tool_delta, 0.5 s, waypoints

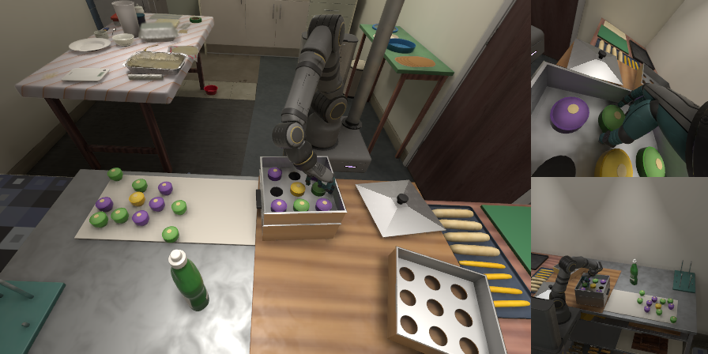R 187 550 482, 8 98 16, 89 0 -46, 38, tips 13 5 105, 13 73 106, 5 37 62. Base. Camera 1554, 3 73 68, 100 -4 0

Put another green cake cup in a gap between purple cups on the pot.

R482448431498495512499t500501500i500500500m500500500
